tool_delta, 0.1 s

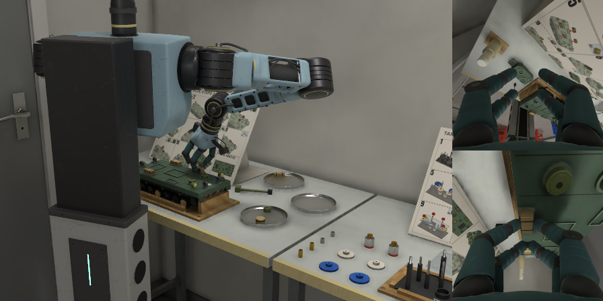R -97 568 1655, -35 90 27, -66 -3 -75, 13, tips 18 -15 131, 19 14 131, -19 8 129, -19 -8 129. L -269 468 1962, 1 97 -24, 100 0 2, 30, tips 19 23 131, 19 -23 131, -19 -23 131, -19 23 131. Base. Camera 1449, 0 30 95, 100 0 0

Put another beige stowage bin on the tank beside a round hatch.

R499500500500500500506t500496500i500504500m500505500r500495500 L500500500500500500499t500499500i500500500m500500500r500500500 B500500500
